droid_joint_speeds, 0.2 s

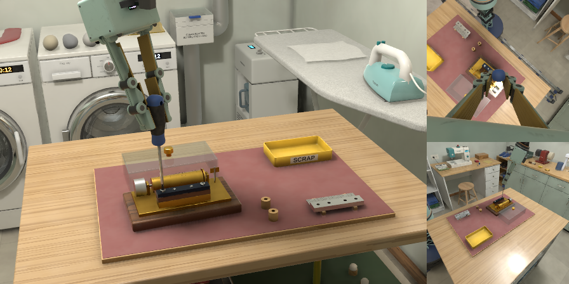R joints 38 43 76 4 79 -167, 673 -476 240, -21 25 -94, 79 62 -1, 31. Torso joints 145. Camera 755 580 652, -17 -90 -41, -98 20 -3

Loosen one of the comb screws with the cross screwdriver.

[0.00, -0.03, 0.00, 0.00, 0.01, 0.04, 1.00, 0.000]
